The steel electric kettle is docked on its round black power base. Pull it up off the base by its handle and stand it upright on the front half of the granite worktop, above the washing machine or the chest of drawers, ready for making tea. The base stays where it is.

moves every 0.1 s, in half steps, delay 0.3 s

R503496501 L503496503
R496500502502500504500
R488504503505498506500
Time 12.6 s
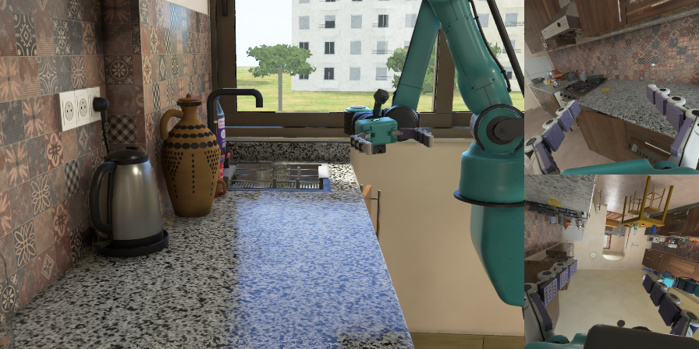C512 R572544524517507402598492516116e605460576 L641511443412507452452495588116e728452554

R471512504513496514500
R453518508520494520500 L503498501
R434522510526494528500
R420522512530492533500
R412520513533492536500
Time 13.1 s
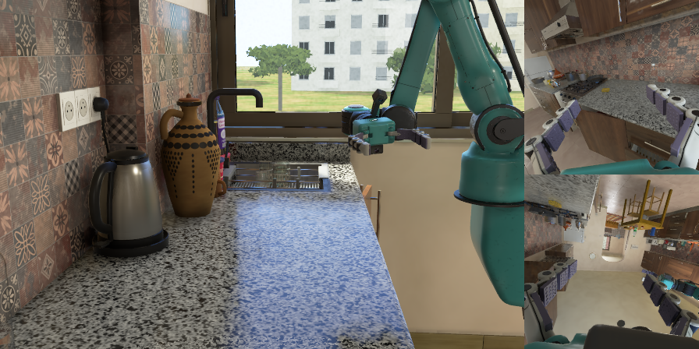C512 R570545524517510402598494517116e605460575 L641511443412507452452495588116e728452554

R408516515534492537500
R406512515536492537500
R405508518535492539500
R403506519537492538500
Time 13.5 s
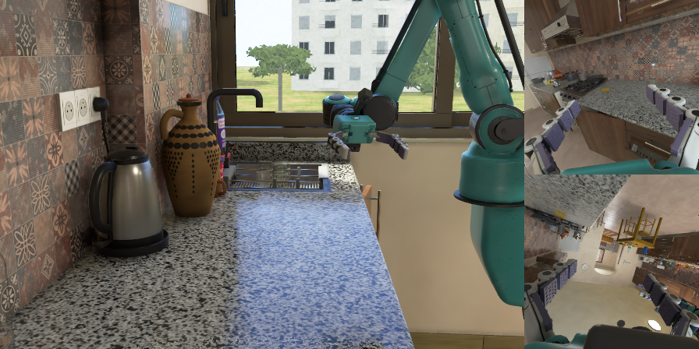C512 R559549525519527406597507522116e607458573 L641511443412507452452495588116e728452554

R403504519535492539500
R403502519535492539500
R403502519535492539500
R403500519535494539500
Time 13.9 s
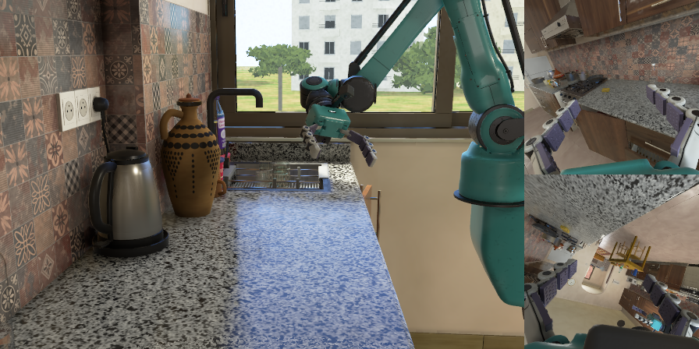C512 R543552528516548414593522529116e610457571 L641511443412507452452495588116e728452554

R402500520535494539500
R402498520535494539500
R402498520535492539500
R402496520535492539500
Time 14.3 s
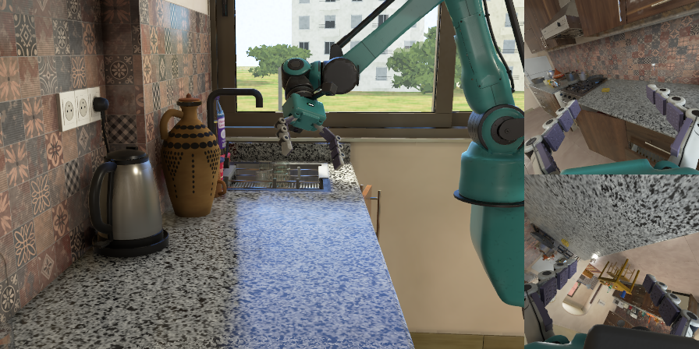C512 R528552530509566425586534539116e610457570 L641511443412507452452495588116e728452554

R402496520535492539500
R402496520535492539500
R402496520535492539488
R402496520535492539500
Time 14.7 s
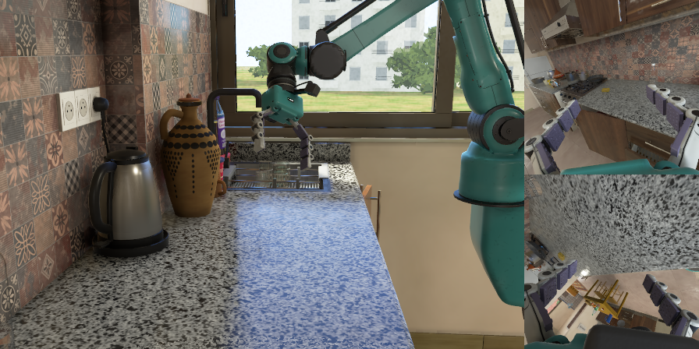C512 R512553533497579439576542550116e608458568 L641511443412507452452495588116e728452554

R402496520535492539476
R402496520535494539500
R402496520536494541487
R402496520536492541500
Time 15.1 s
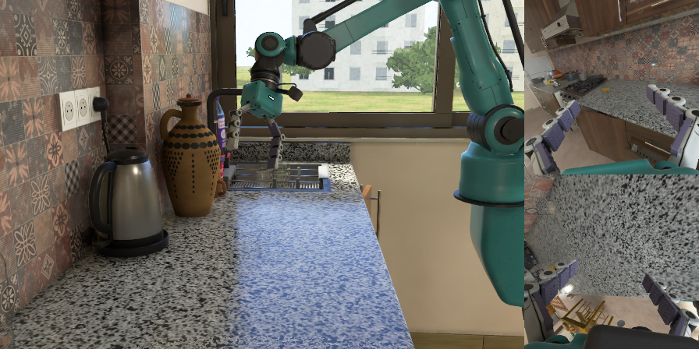C512 R496553536483587454564545562109e605459566 L641511443412507452452495588116e728452554

R402496520536492541485
R402496520535492539500
R400498521535492539485
R402498520535492539500
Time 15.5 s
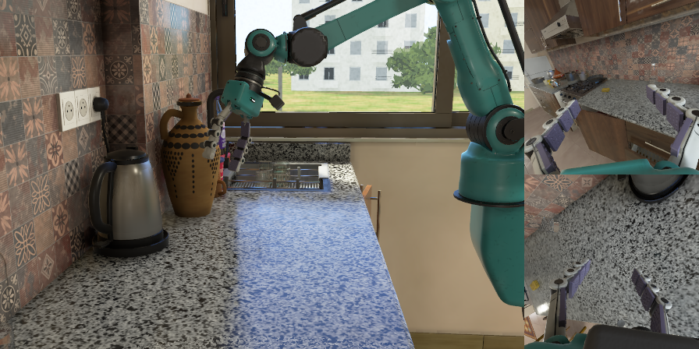C512 R480553539466589470551544574080e602461564 L641511443412507452452495588116e728452554

R401500518535492539486
R403502519535492539500
R403506517535492539500
R403510517535490539500
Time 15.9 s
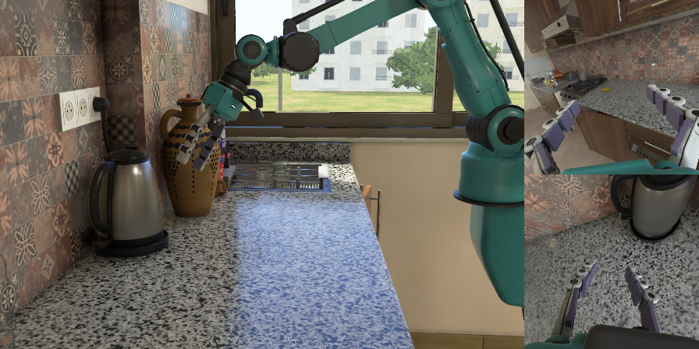C512 R464553541449585485538538584055e596464562 L641511443412507452452495588116e728452554

R403512517535490539500
R409516516532492538500
R414518514531492536500
R431520511527494532500
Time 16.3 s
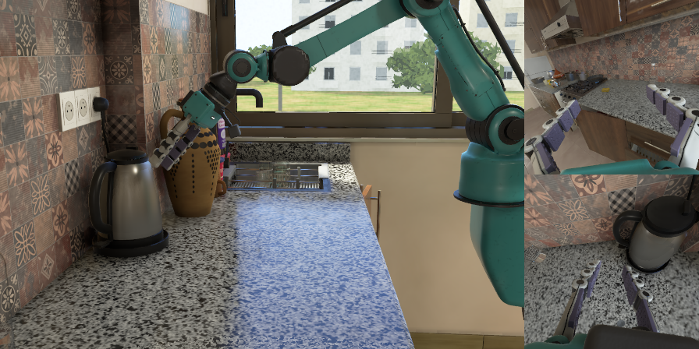C512 R449554544433574497527528592043e589468560 L641511443412507452452495588116e728452554

R449518508520494524500
R469514505512496517500
hold
R495500504
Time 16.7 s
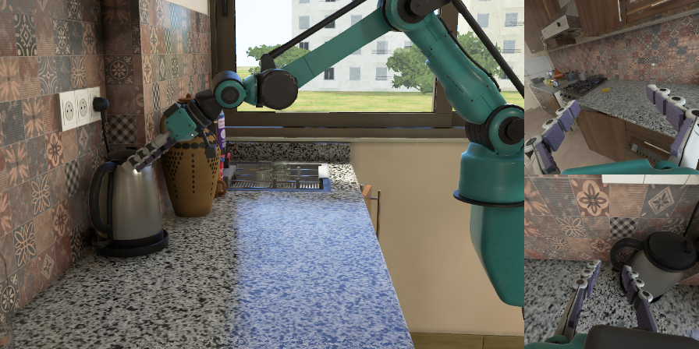C512 R434557546420560505518515597043e580476557 L641511443412507452452495588116e728452554

R501496502501500502500
hold
hold
R495502509
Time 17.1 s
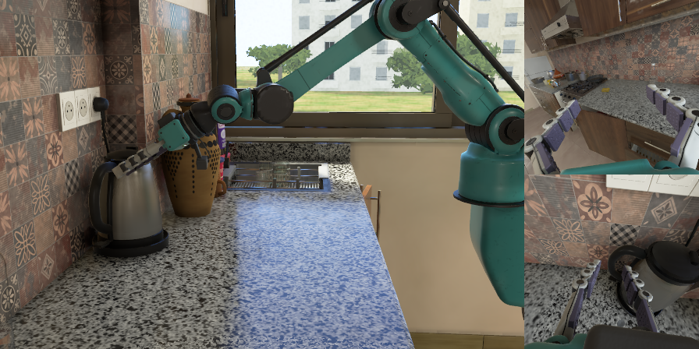C512 R430559546416554507515511598043e576479557 L641511443412507452452495588116e728452554

R485510515
R464524523
R445536524500502500500
R431546522
R425548518
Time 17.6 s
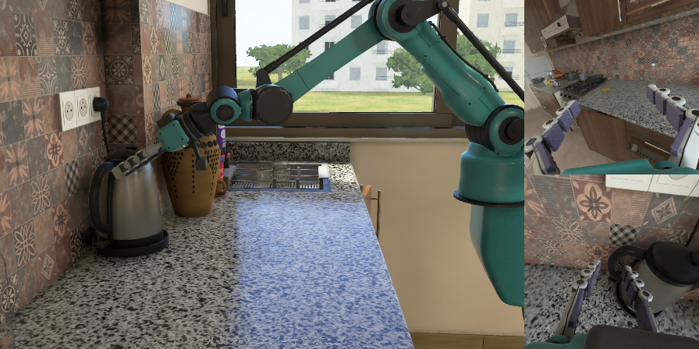C512 R429560547416554507515511598043e576480557 L641511443412507452452495588116e728452554

R430544514
R437538511
R453528508
R469518505
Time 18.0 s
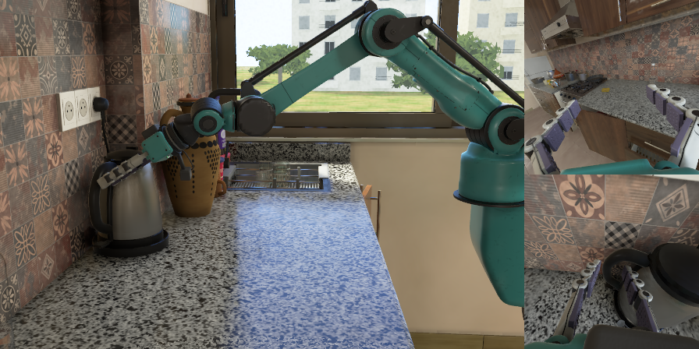C512 R419567550416554508516511598043e568490558 L641511443412507452452495588116e728452554

R484508503
hold
hold
R503496501500500500460
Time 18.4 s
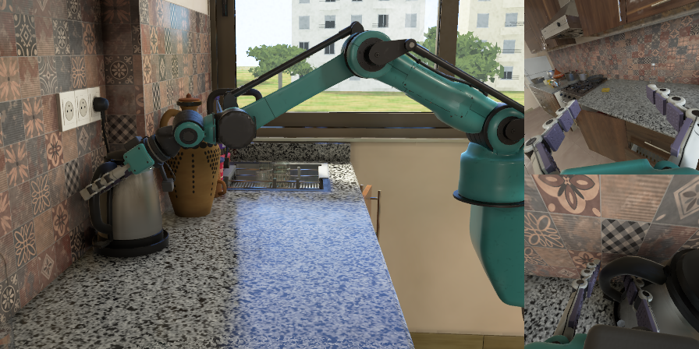C512 R410573551416554508516511598043e561500558 L641511443412507452452495588116e728452554

R503494501500500500460
R503496501500500500460
R503496503500500500469
hold
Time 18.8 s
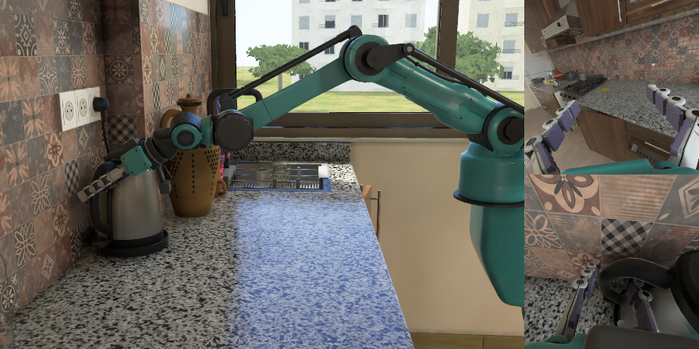C512 R409573551416554508516511598043e560501558 L641511443412507452452495588116e728452554

hold
hold
hold
R503494503507500497500
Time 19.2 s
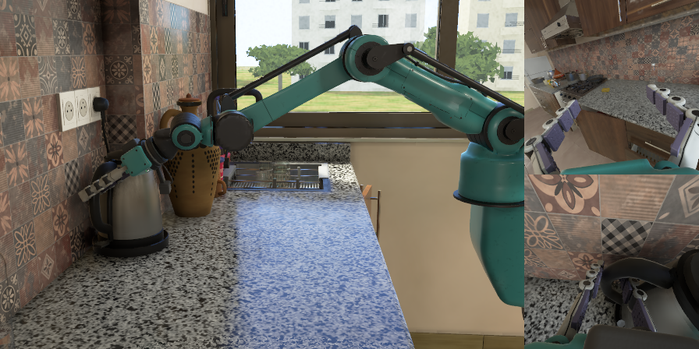C512 R409574551416554507516513598030e560501558 L641511443412507452452495588116e728452554

R504494505511500495500
R504492505516500493500
R504488505518500492500
R502478505521500493500
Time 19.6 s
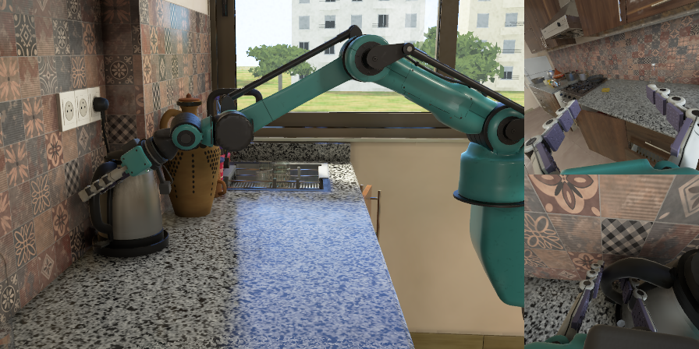C512 R409574551416554507516513598029e560501558 L641511443412507452452495588116e728452554

R504466505519498494500
R507448501517498495500
R513434499
R521428497513500494500
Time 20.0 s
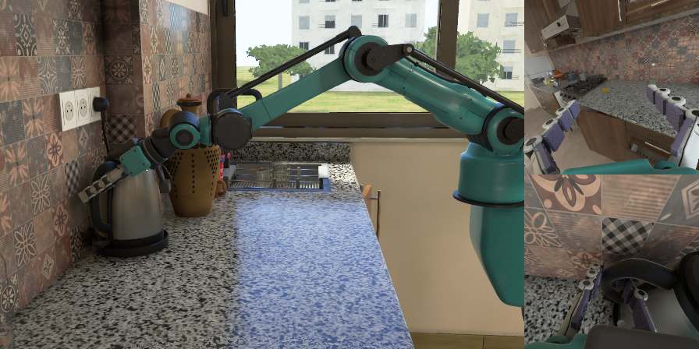C512 R409574552417555510517508598031e560501557 L640511443412507452452495588116e728452554

R525438498
R522456499
hold
R509484500
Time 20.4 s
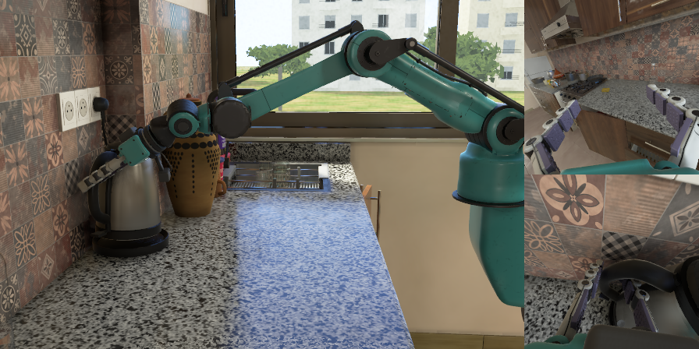C512 R409567551418556511516504599033e562498557 L641511443412507452452495588116e728452554

hold
hold
R505488502511500495500
hold
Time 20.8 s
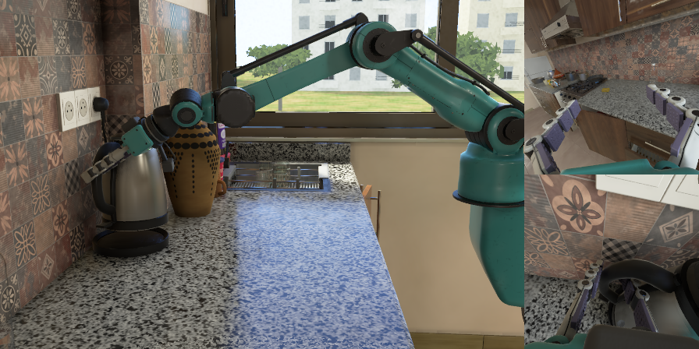C512 R411562551418556512517503599033e564494557 L641511443412507452452495588116e728452554

R505488502513500494500
hold
hold
R508490503
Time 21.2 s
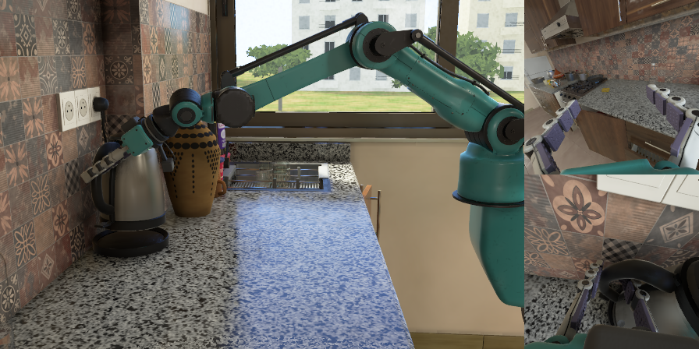C512 R411562551418556512517502599033e564494557 L641511443412507452452495588116e728452554

R512490501
R520488500
R535488495
R552486490509500496500
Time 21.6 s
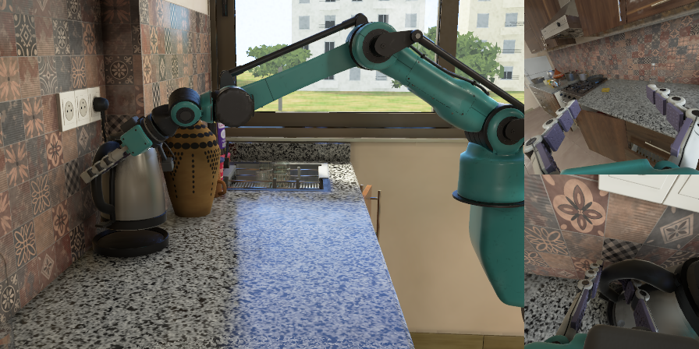C512 R411562551419557513517501599032e564495556 L640511443412507452452495588116e728452554

R572486485
R590486482
R608486478
R625486475
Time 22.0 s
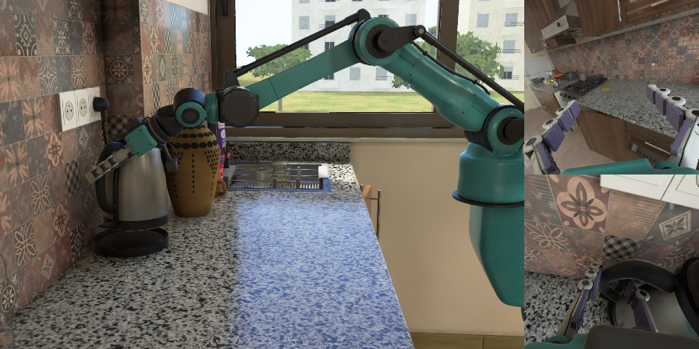C512 R415562550419556513516501599033e567491556 L640511443412507452452495588116e728452554

R636486472
R642488470
R644490469
R645492471
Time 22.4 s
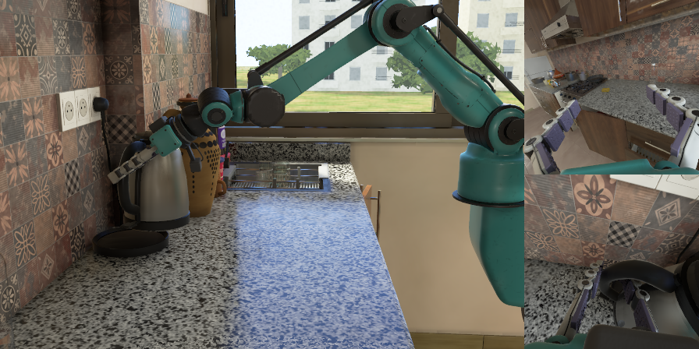C512 R429562547418556513517501599033e575481555 L640511443412507452452495588116e728452554

R644494469
R645496471
R644498469
R645502471
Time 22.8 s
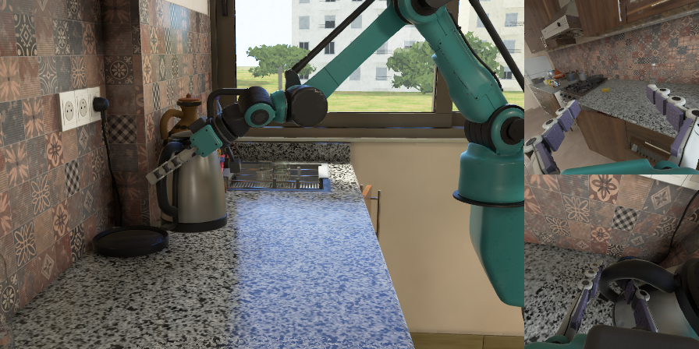C512 R451561542418556513517501599033e587470554 L641511443412507452452495588116e728452554

R640506470
R635512473
R620518475
R602526479
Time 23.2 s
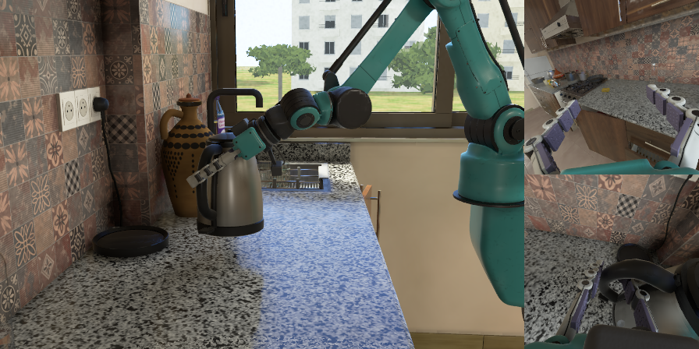C512 R473562537418556513517501599033e599463553 L641511443412507452452495588116e728452554

R579534485
R555540491
R535540495
R519536498
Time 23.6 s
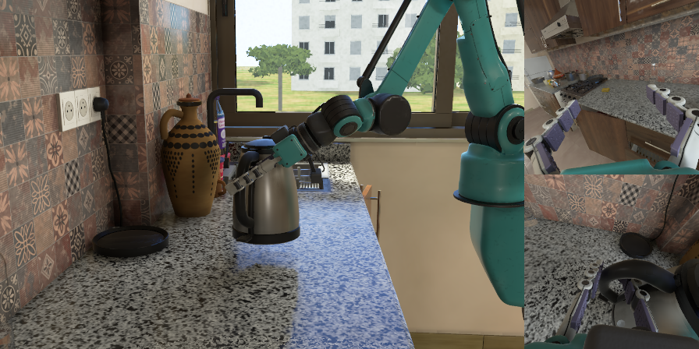C512 R492566532418556513517501599033e607460552 L641511443412507452452495588116e728452554

R511528500
R506520499507500497500
R505512502504500498500
R505506502498500501500
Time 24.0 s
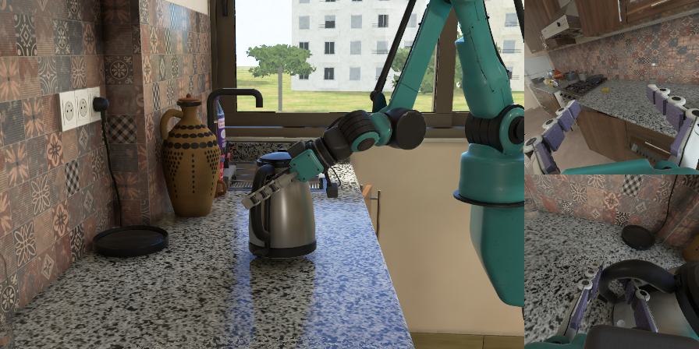C512 R499573531418556513517501599033e603462549 L641511443412507452452495588116e728452554

R505502502496500500500
R505498502494500501500
R503498503496500502500
hold
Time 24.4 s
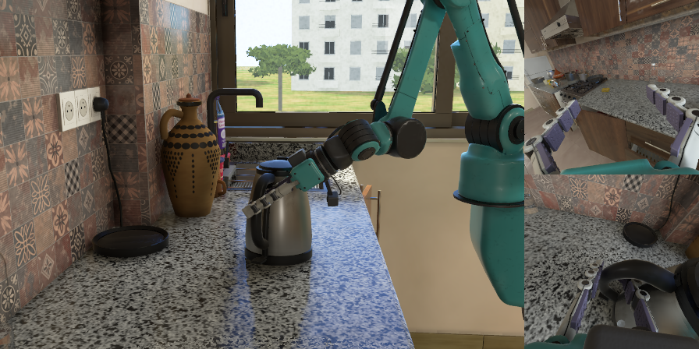C512 R499577531418556513517501599033e600464547 L641511443412507452452495588116e728452554

hold
hold
hold
R503496503495500502512
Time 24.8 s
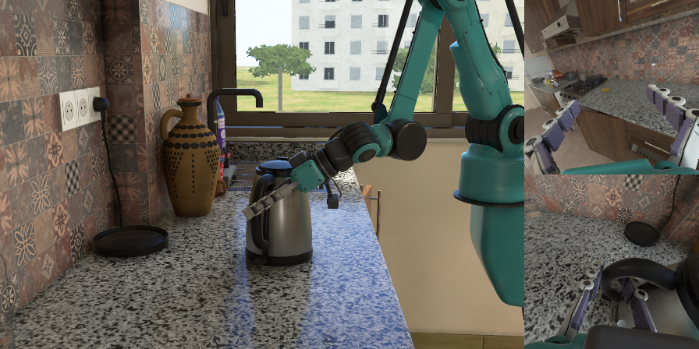C512 R499578530417555511516506599030e598465547 L641511443412507452452495588116e728452554

hold
hold
R504496505
hold
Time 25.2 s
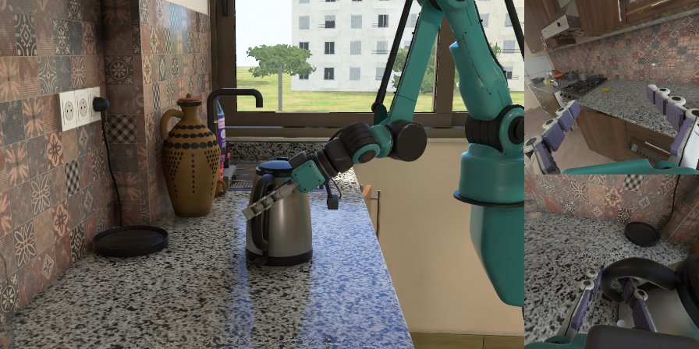C512 R499578530417555510516507598029e598465547 L641511443412507452452495588116e728452554

hold
R507494501
R515488500
R530478498
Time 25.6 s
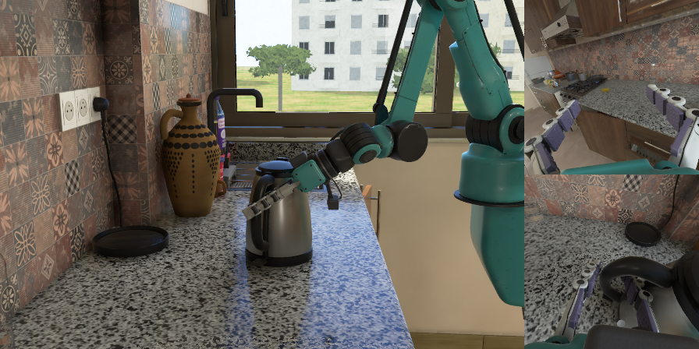C512 R499578531417554509516509598043e598465547 L641511443412507452452495588116e728452554

R547466497
R560454493
R574444489
R578434483500500500520
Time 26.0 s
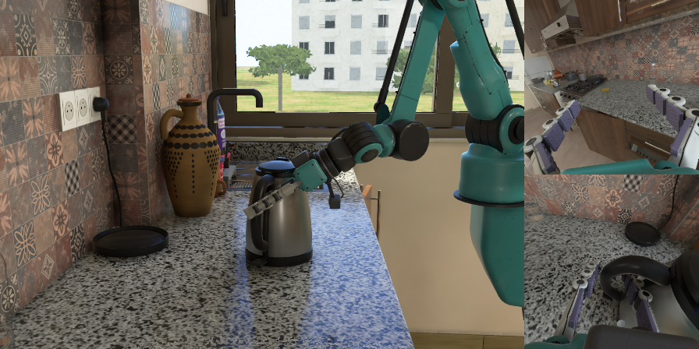C512 R500577531417555509516508598043e599464547 L641511443412507452452495588116e728452554

R577428477
R566424471500500500539
R552428468
R536436469499500503524
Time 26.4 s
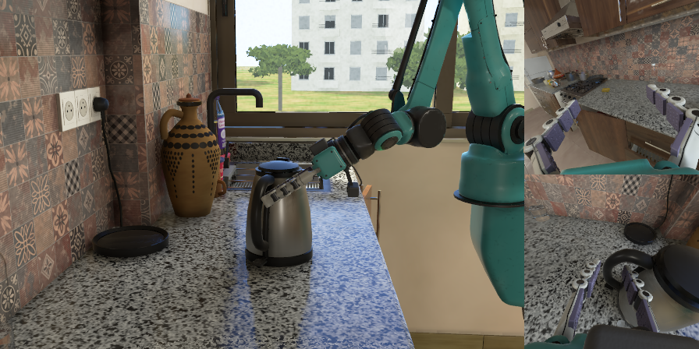C512 R510570529417555509516508598043e611458551 L641511443412507452452495588116e728452554

R523450472
R511464480
hold
R503490497
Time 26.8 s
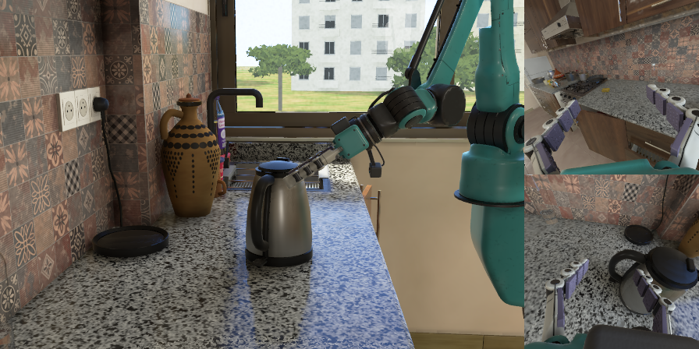C512 R519559524417555510517508598089e627454558 L641511443412507452452495588116e728452554

hold
hold
hold
hold
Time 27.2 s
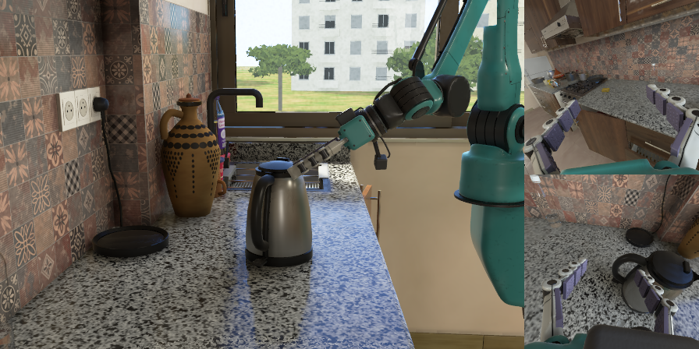C512 R521555521417554509517509598089e631453560 L641511443412507452452495588116e728452554

R503494503
R503492503
hold
hold
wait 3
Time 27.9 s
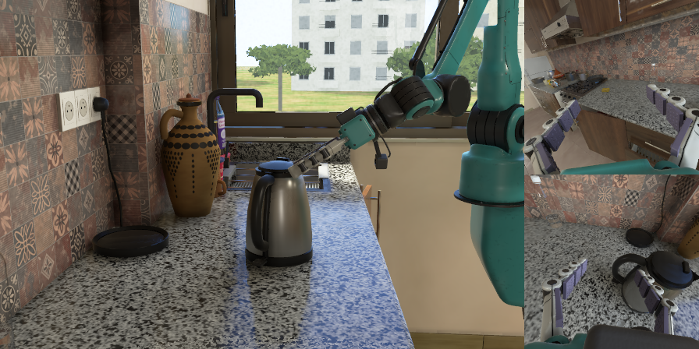C512 R521554521417554509516509598089e631453561 L641511443412507452452495588116e728452554

hold
hold
hold
hold
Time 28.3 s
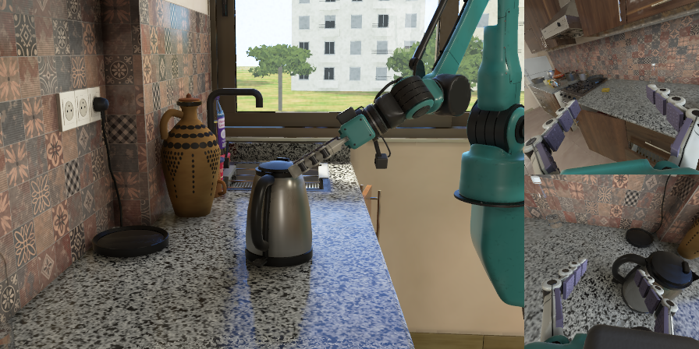C512 R521554521417554509516509598089e631453561 L641511443412507452452495588116e728452554

hold
hold
hold
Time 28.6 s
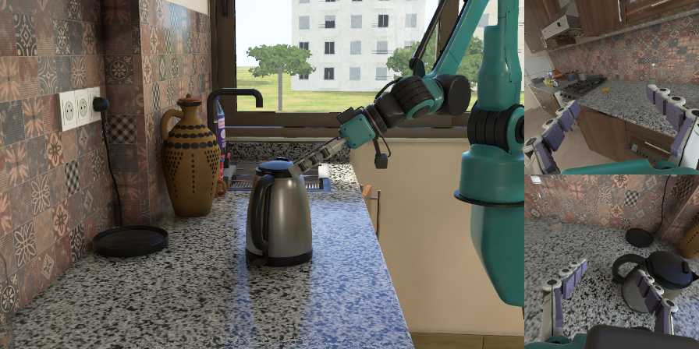C512 R521554521417554509516509598089e631453561 L641511443412507452452495588116e728452554

hold
hold
hold
hold
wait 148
done
